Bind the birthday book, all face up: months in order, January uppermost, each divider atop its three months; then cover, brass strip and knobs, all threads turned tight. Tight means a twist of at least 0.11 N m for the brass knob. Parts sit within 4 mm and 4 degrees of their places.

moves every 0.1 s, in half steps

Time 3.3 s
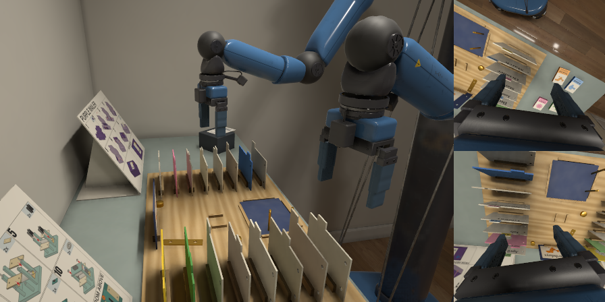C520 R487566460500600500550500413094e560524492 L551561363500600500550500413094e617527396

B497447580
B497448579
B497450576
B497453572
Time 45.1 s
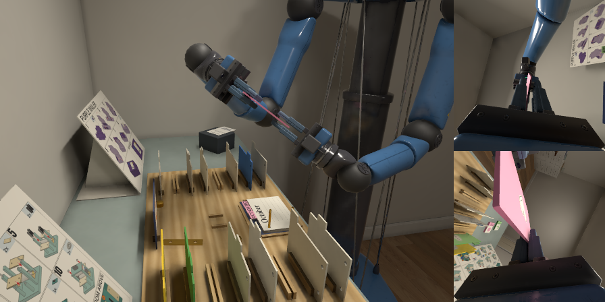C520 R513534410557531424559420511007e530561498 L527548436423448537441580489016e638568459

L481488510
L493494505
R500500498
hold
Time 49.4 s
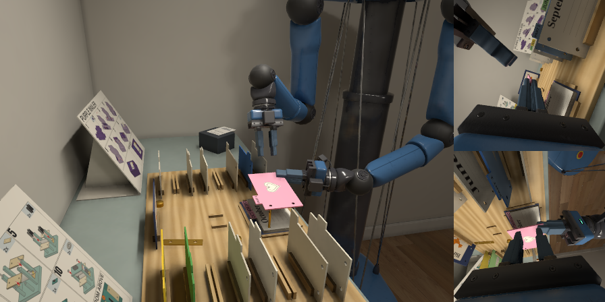C520 R529585459507593463598500518029e569569534 L534596451401496509497599513002e661569474

R531540517518492504500 L500498500
hold
R502502502
R500498500500500500500
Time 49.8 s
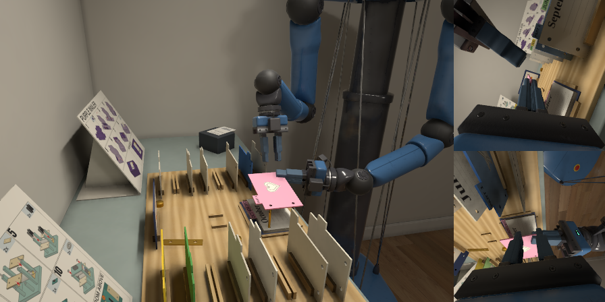C520 R532589460507595468598500521029e570568537 L534595451401496509497599513002e661569474

hold
hold
R500500500
R500504502502500500500
R498520508510500502500 L500504500
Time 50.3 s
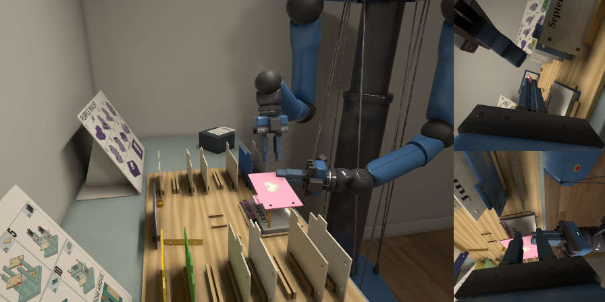C520 R532589461506595469598500521029e570568537 L534595451401496509497599513002e661569474

R497538516518500504500 L500508500
R495550523523500505500 L500510500
R494552527523500505500 L500510500
R494542529516500503500 L500510500
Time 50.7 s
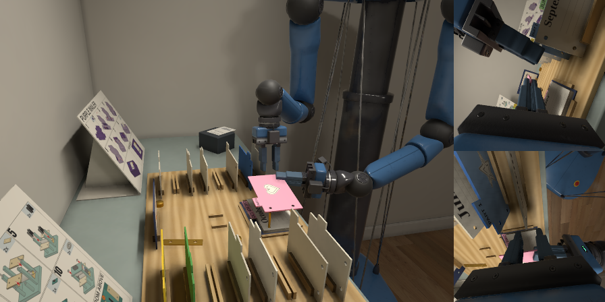C520 R531599465503599484598500521029e570568538 L534598451401496509497599513002e661570473

R493532531508500502500 L500508500
R493526533
R493524533 L500500500
R494520527
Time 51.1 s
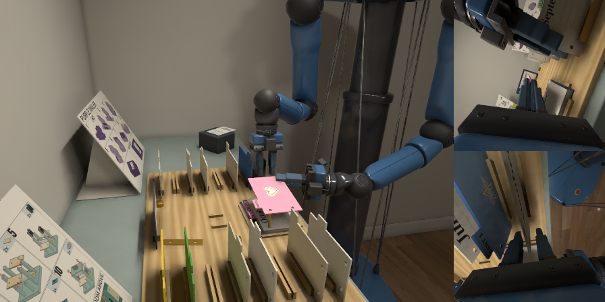C520 R529606472503599488598500521029e574567542 L534599451401496509497599513002e660570473

R495516522
R497508512
hold
hold
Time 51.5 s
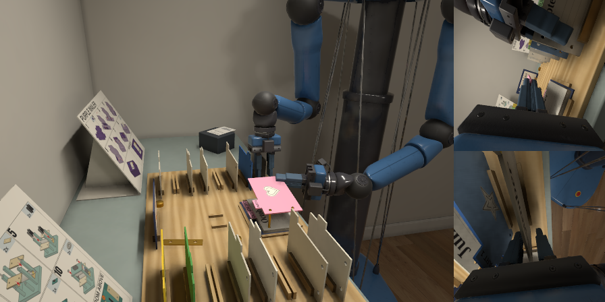C520 R529608475503599488598500521029e576566543 L534599451401496509497599513002e660570473

R500500500500500500472 L500502500
L502506500
L502510500
L500516500
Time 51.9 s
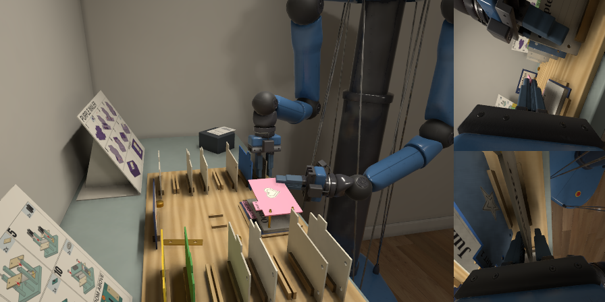C520 R529608475503599487598500521016e576566543 L534600451401496509497599513002e660570473

L500532500
L500544500
L500540500
L500526500
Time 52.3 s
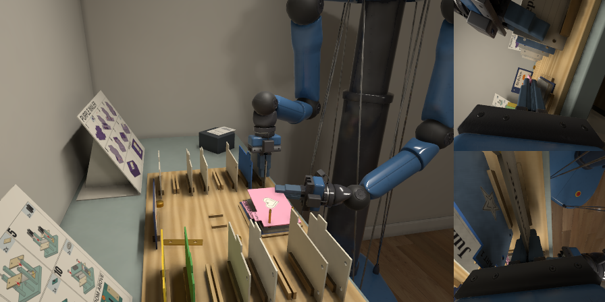C520 R529608475503599488598500521007e576566543 L534609451401496509497599513002e656570471

L500512500
L500504500
hold
hold
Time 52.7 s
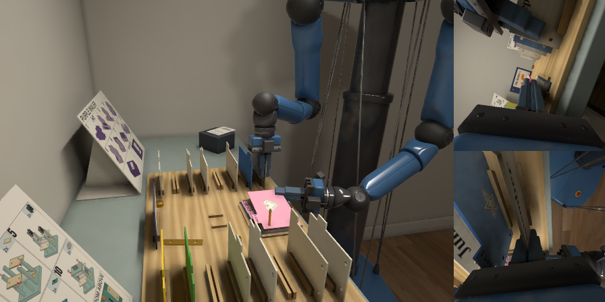C520 R529608475503599487598500521007e576566543 L534610451401496509497599513002e655570471

L500498500500498500514
hold
L500500500500500500500
hold
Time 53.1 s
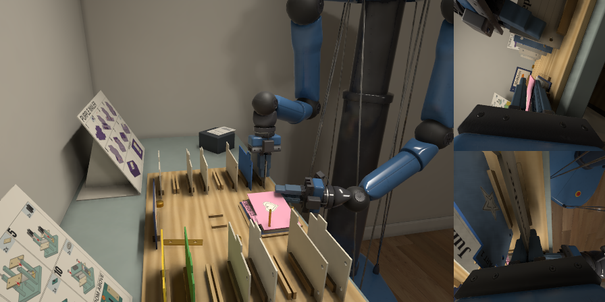C520 R529608475503599488598500521007e576566543 L534610451400496509497599513016e655570471

L500500502
L499500514
L498500526
L501500535
